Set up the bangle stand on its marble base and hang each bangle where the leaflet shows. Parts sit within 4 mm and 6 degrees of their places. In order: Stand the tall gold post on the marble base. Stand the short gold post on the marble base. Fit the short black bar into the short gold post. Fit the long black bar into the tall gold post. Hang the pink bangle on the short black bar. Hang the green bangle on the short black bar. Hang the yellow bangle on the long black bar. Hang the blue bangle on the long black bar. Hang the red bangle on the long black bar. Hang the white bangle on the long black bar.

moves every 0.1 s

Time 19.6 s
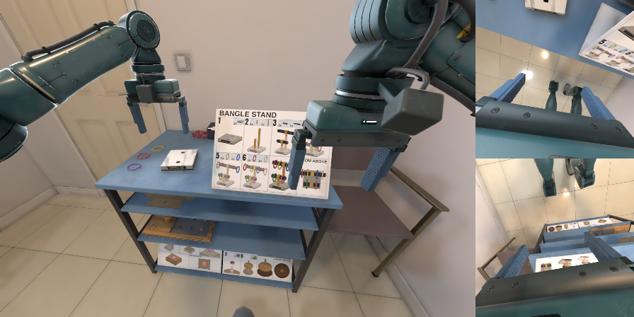C532 R537544299500600500400500503110e603523289 L449542353499600500600501497110e408519299 E502531

hold
R500499500 L500499500
R500495500e500495500 L500495500e500495500
R500490500e500490500 L500490500e500490500
R500485500e500485500 L500485500e500485500
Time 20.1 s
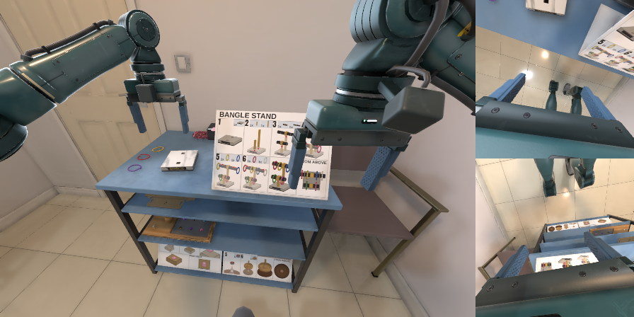C532 R537544299500600500400500503110e603522289 L449541353499600500600501497110e408519298 E502531

R500481500e500481500 L500481500e500481500
R500476500e499477500 L500477500e501478500
R500474500e499476500 L500474500e502477500
R500477500e499479500 L500477500e501478500
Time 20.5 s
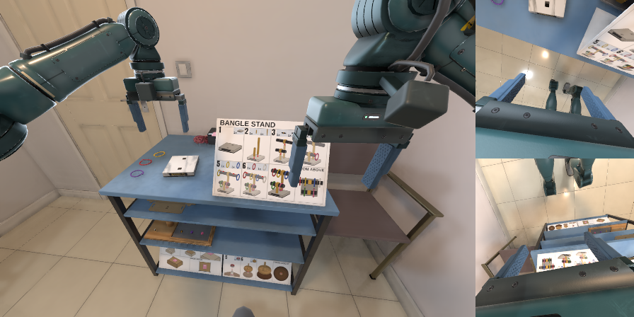C532 R537543299500600500400500503110e603522289 L449540353500600500600500497110e408518299 E502531

R500480500e500480500 L500479500e500479500
R500481500e500480500 L500480500e500480500
R500479500e500479500 L500479500e500480500
R500479500e500479500 L500480500e500480500
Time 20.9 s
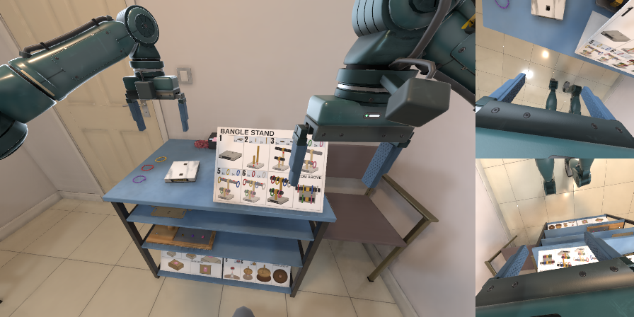C532 R537542299500600500400500503110e603522289 L449540353500600500600500497110e409518299 E502531

R500479500e500479500 L500480500e500479500
R500480500e500480500 L500480500e500479500
R500480500e500480500 L500480500e500480500
R500481500e500481500 L500481500e500481500
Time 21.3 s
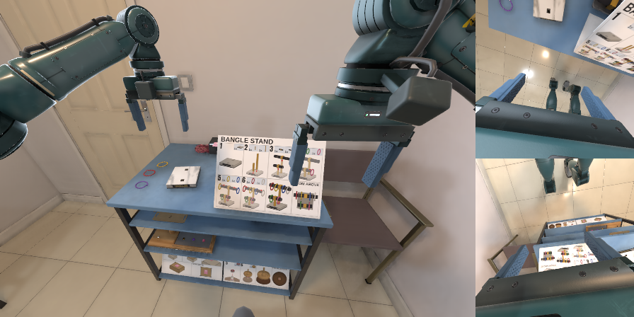C532 R537542299500600500400500503110e603522289 L449540353499600500600501497110e409518299 E502531

R500481500e500481500 L500481500e500481500
R500481500e500481500 L500481500e500481500
R500482500e500481500 L500481500e500481500
R500482500e500481500 L500481500e499481500
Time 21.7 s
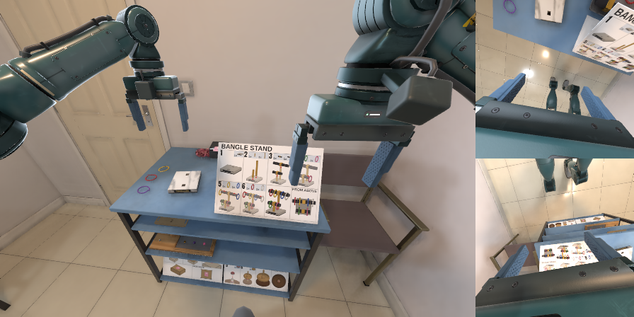C532 R537542299500600500400500503110e603521289 L449540353499600500600501497110e409517299 E502531

R500479500e500479500 L500479500e500479500
R500478500e500478500 L500478500e500479500
R500479500e500479500 L500479500e500479500
R500480500e500480500 L500480500e500479500
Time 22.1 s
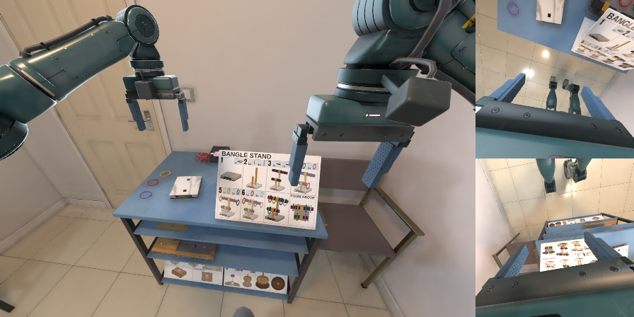C532 R537543299500600500400500503110e603522289 L449540353500600500600500497110e409518299 E502531

R500479500e500480500 L500480500e500479500
R500480500e500480500 L500480500e499480500
R500480500e500479500 L500479500e499479500
R500481500e501479500 L500481500e499479500
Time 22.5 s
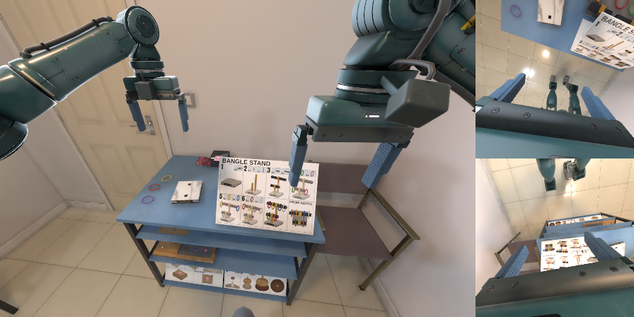C532 R537543299500600500400500503110e603522289 L449540353499600500600501497110e408518299 E502531

R500483500e501480500 L500484500e498481500
R500488500e501486500 L500489500e498486500
R500493500e500492500 L500493500
hold
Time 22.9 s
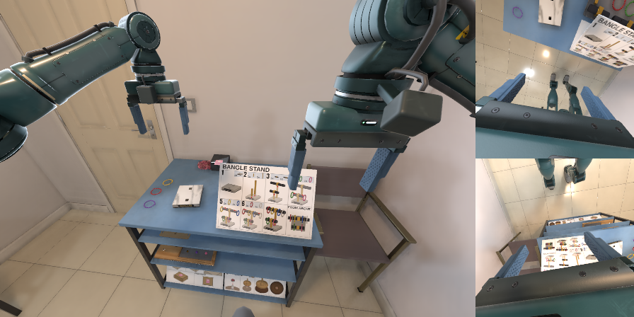C532 R537544299500600500400500503110e603523289 L449542353499600500600501497110e408519299 E502531

R500499500
hold
hold
hold
B502501497
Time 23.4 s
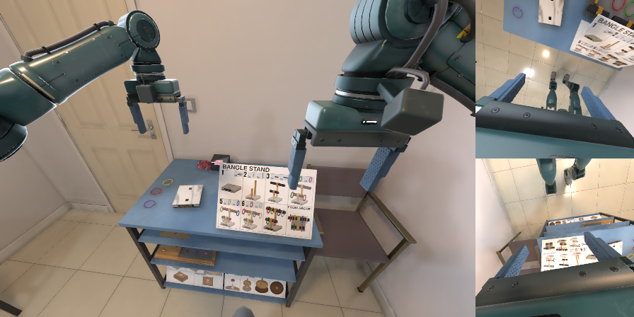C532 R537544299500600500400500503110e603523289 L449542353499600500600501497110e408519298 E502531

B510503487
B521507472
B533511457
B543514444
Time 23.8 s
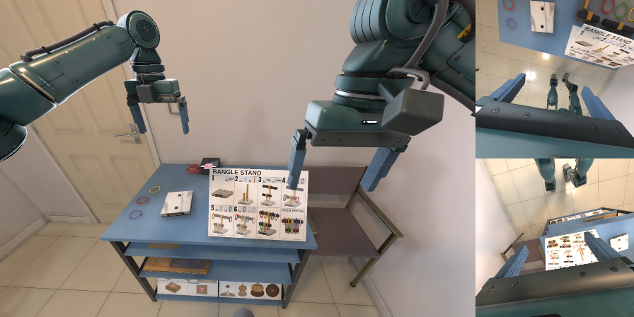C532 R537544299500600500400500503110e603523290 L449541353499600501600501497110e408519299 E502531

B550516434
B555516428
B556516427
B555516429
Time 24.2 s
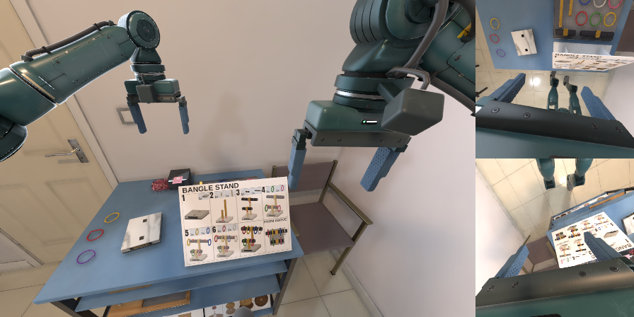C532 R537544299500600500400500503110e603523289 L449542353500600500600500497110e408519299 E502531

B550515435
B543513443
B533511455
B522507470
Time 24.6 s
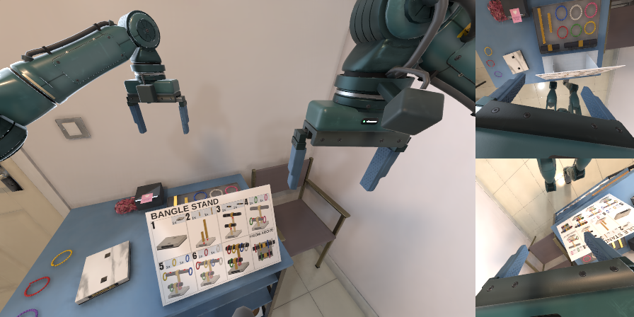C532 R537544299499600499400499503110e603523289 L449542353499600500600501497110e407519296 E502531

B510503486
hold
hold
hold
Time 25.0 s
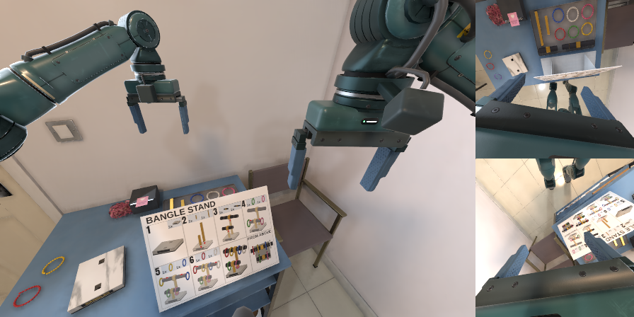C532 R537544299500600500400500503110e603523290 L449541353499600500600501497110e408519299 E502531

hold
hold
hold
hold
B500500502
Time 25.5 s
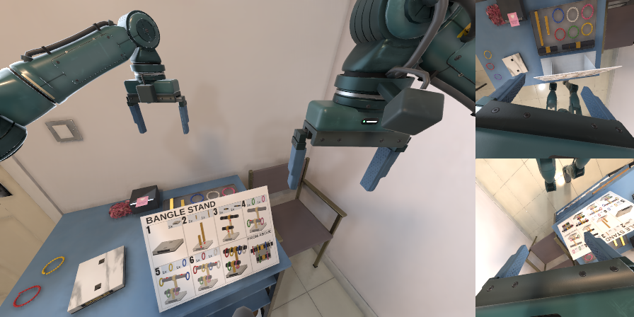C532 R537544299500600500400500503110e603523289 L449542353499600500600501497110e408519299 E502531

B500500509
B500501520
B500502533
B500503544
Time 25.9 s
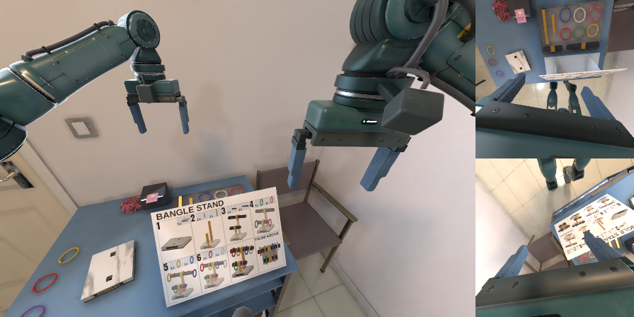C532 R537544299499600500400499503110e603523289 L449542353499600500600501497110e408519298 E502531

B500503554
B501503562
B501504570
B500504575
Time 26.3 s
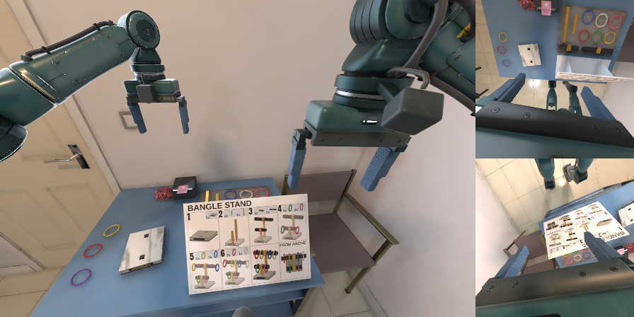C532 R537544299499600500400499503110e605523286 L449542353499600500600501497110e410519301 E502531

B500504579
B500504581
B501505579
B500505576
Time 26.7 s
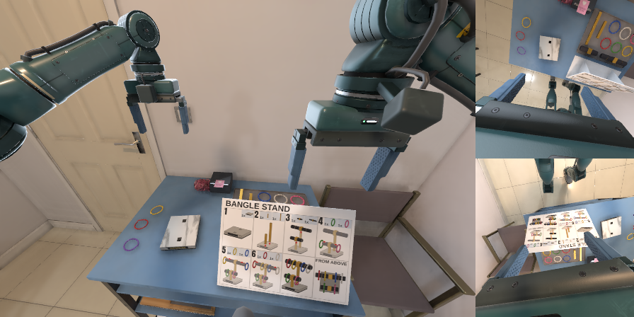C532 R537544299500600500400500503110e605523286 L449542353500600500600500497110e410519301 E502531

B500504572
B500503566
B501503558
B501503548
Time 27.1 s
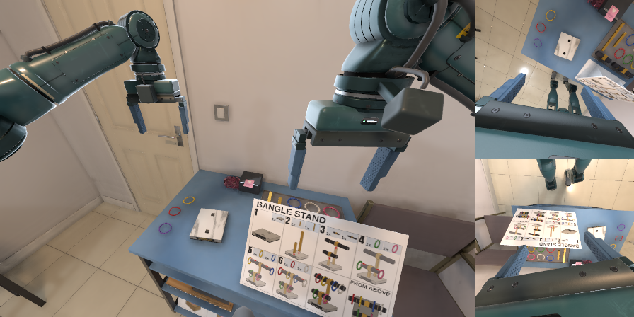C532 R537544299500600500400500503110e605523287 L449542353500600500600500497110e409519300 E502531

B500502537
B500501525
B500501513
B500500507
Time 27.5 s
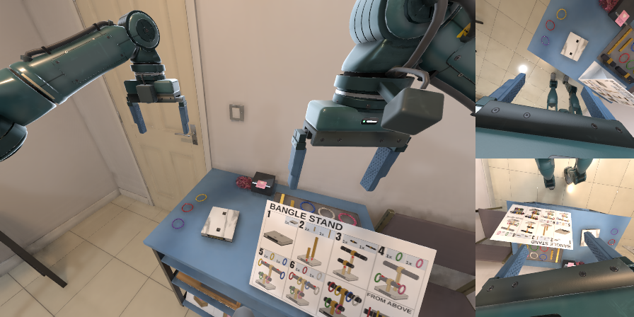C532 R537544299500600500400500503110e603523289 L449542353500600500600500497110e408519299 E502531

B500500511
B501501523
B502502536
B502502547
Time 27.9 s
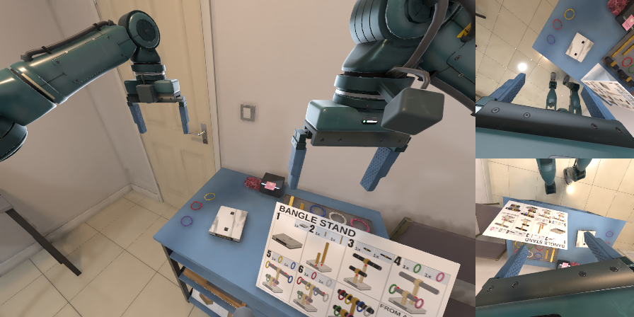C532 R537544299499600500400499503110e603523289 L449541353499600500600501497110e408519299 E502531

B502502556
B502502564
B503502571
B503502575
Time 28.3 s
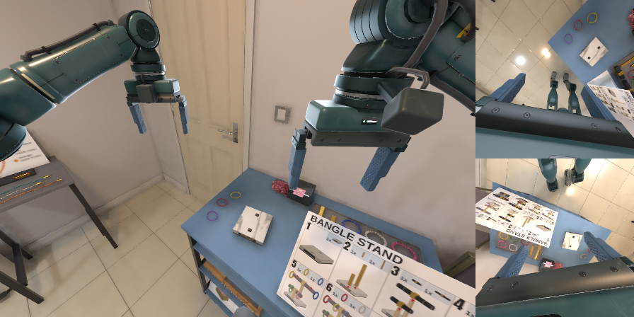C532 R537544299500600500400500503110e603523289 L449542353499600500600501497110e408519299 E502531

B503503579
B503503580
B503503580
B503503578
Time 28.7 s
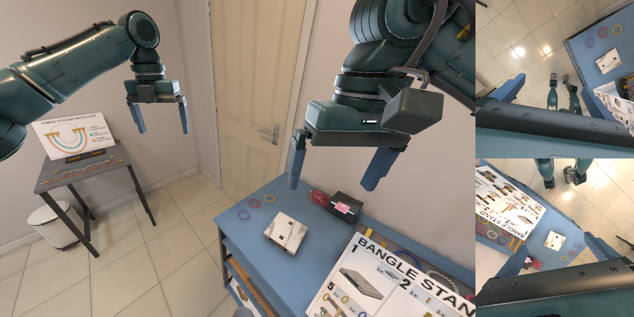C532 R537544299500600500400500503110e605523286 L449542353500600500600500497110e410519301 E502531

B503503574
B503502568
B502502561
B502501552
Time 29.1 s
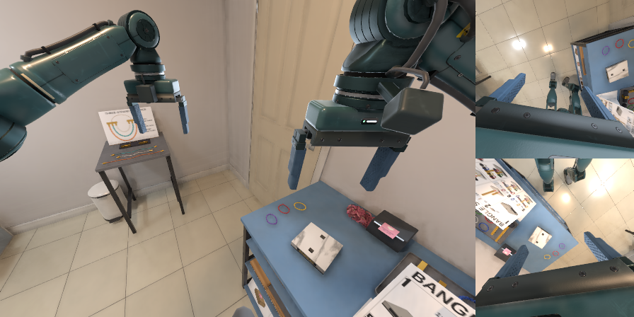C532 R537544299500600500400500503110e605523287 L449542353500600500600500497110e409519300 E502531

B501501542
B501501530
B501501518
hold
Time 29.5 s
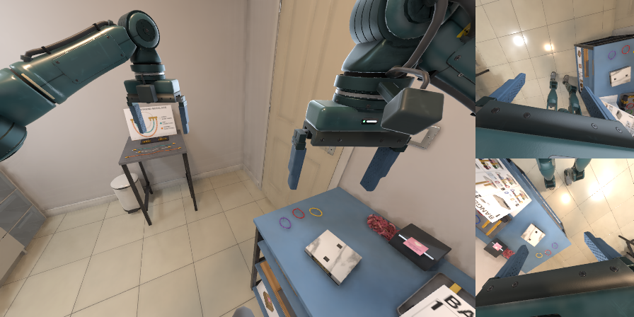C532 R537544299500600500400500503110e604523289 L449542353500600500600500497110e408519299 E502531

hold
hold
hold
hold
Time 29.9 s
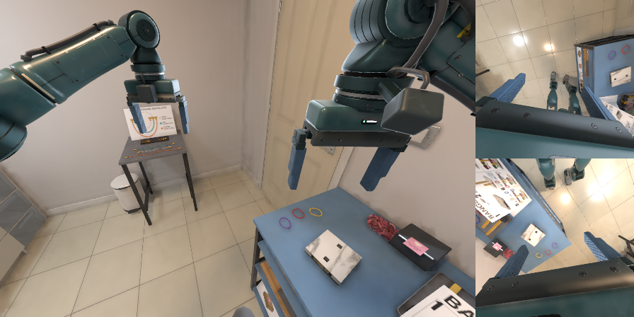C532 R537544299500600500400500503110e603523289 L449542353499600500600501497110e408519299 E502531

hold
hold
E497500
E481502
E453506
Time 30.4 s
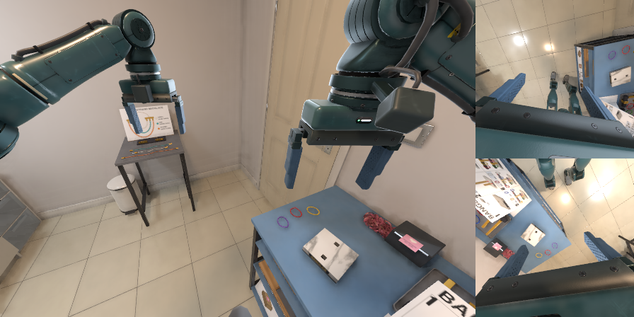C532 R534544301500600500400500500110e601523293 L445541351499600500600501500110e405519295 E500532

E419511
E388515
E365518
E356519
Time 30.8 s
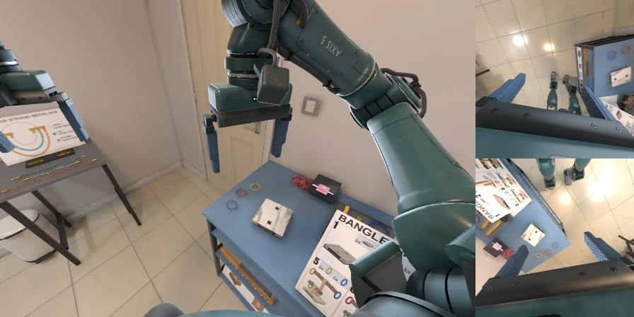C535 R497543309500600500411500455110e560521332 L395540313499600500589501545110e385518246 E473535

E360519
E378516
E407513
E444508
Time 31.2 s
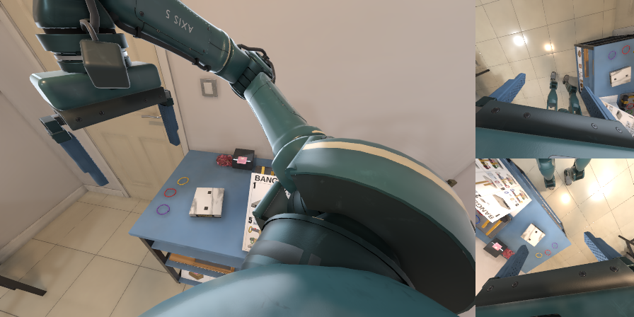C539 R461541300500600499441500419110e507520349 L367539257499600500559501581110e389516193 E446539

hold
hold
hold
hold
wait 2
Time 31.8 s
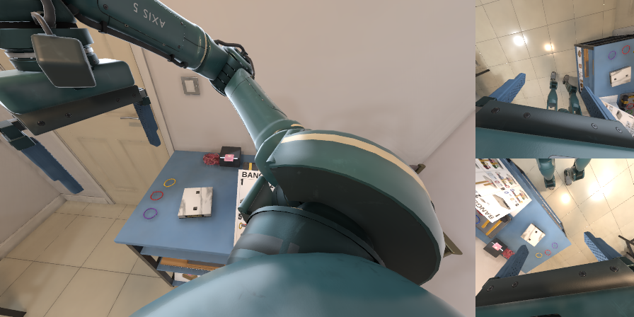C540 R454541296500600499449500414110e495519349 L365538245499600500551501586110e392516182 E441540

R502511507499502500460e514501506
R504523515498504500460e529502511
R508530527496509500460e546504515
R511532537494513500460e554511515
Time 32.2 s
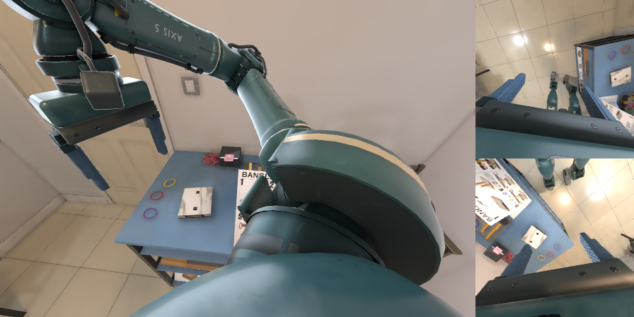C540 R456549302500600497443497418090e506520353 L365538245499600500551500586110e392516182 E441540

R514532543494515500460e554520513
R516532544496514500460
R518532543498512499460
R519532542500511499465
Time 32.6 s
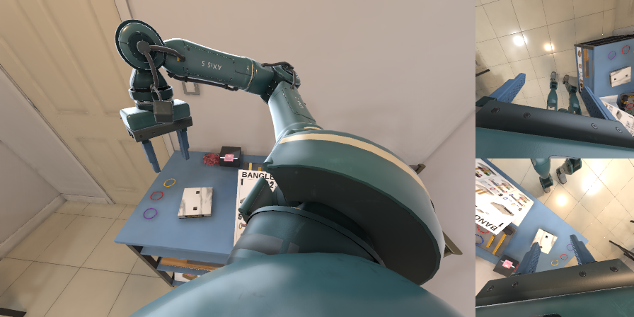C540 R463563320499599490428492431054e527530357 L365538245499600500551501586110e392516182 E441540

R520533541501512499500
R521533541501512499500
R522533541502511499500
R523533540502510499500
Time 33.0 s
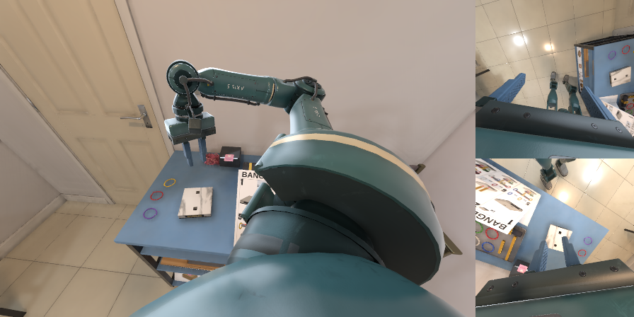C540 R472577337499600491417494444028e544537355 L365538245499600500551501586110e392516182 E441540

R524533539503510499500
R526534539504511499500
R526534539504511499500
R527534538505510500500
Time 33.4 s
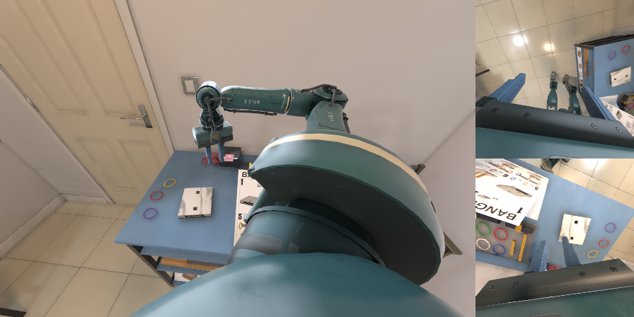C540 R482591354499600496410498457028e557540350 L365538245499600500551500586110e392516182 E441540

R527534537505510500500
R527534537506511500500
R527535537506511500500
R528535536507511500500
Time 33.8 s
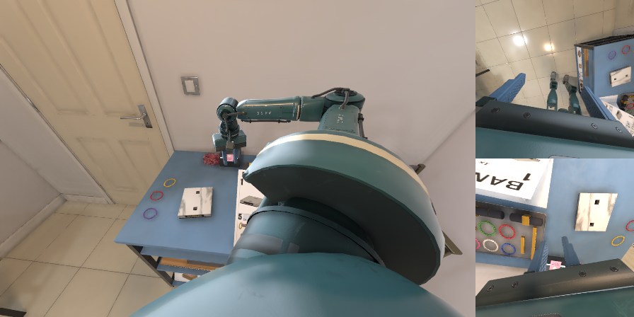C540 R493604368499600503405500470028e565540346 L365538245499600500551500586110e392516182 E441540

R528536536508511500500
R527537535508511500500
R527538535509512500500
R525539534510512501500
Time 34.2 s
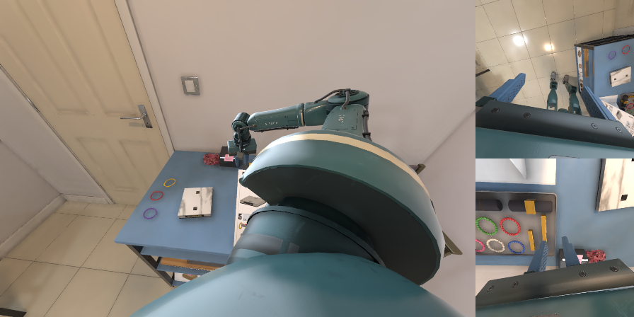C540 R506621385501599515401503488028e567540345 L365538245499600500551501586110e392516182 E441540

R523541532511513502500
R521543530511513502500
R516544525510512502500
R510542520509509501500
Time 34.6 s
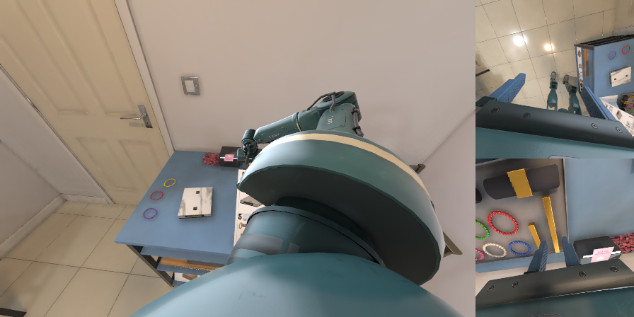C540 R515639397503596529400501506028e563542347 L365538245499600500551501586110e392516182 E441540

R504533513506505501500
R500522507503502501500
R499511503
R499505500
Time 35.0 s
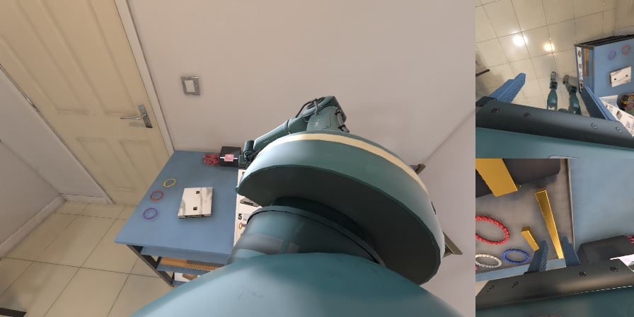C540 R517649401504594534401500511028e557546350 L365538245499600500551501586110e392516182 E441540

hold
hold
R500500500
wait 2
R500508502
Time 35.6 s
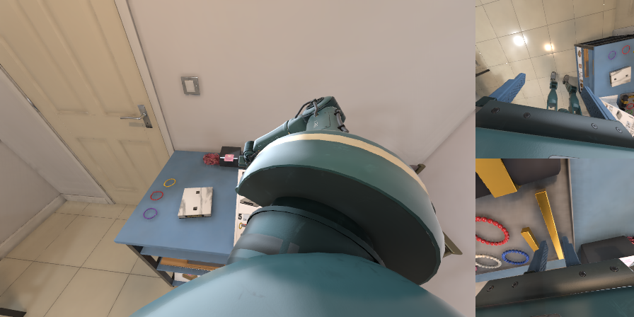C540 R517650401504594534401500511028e557546350 L365538245499600500551501586110e392516182 E441540

R501515503
R501518503
R501516504
R500513503
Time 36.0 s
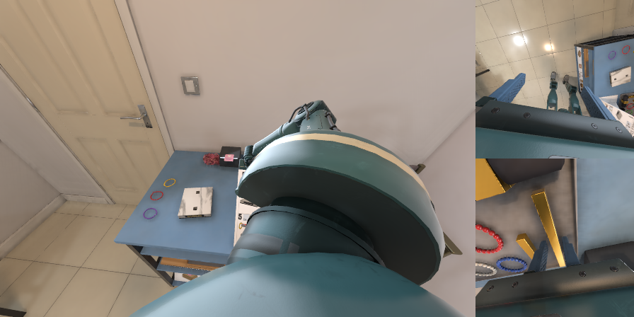C540 R517657403504594534401500511028e553549352 L365538245499600500551501586110e392516182 E441540

R500509501
R500504500
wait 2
R500501500500500500471
hold
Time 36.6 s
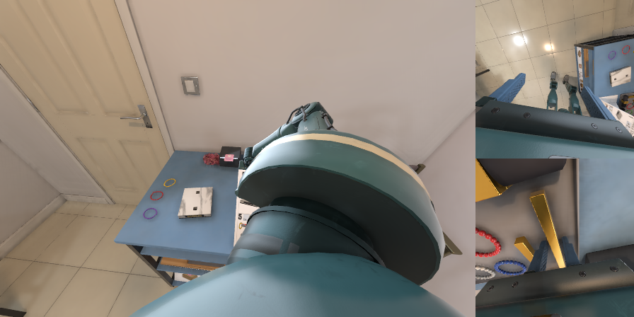C540 R517659403504594534401500511027e551550352 L365538245499600500551501586110e392516182 E441540

hold
hold
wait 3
R499500501
R499498500
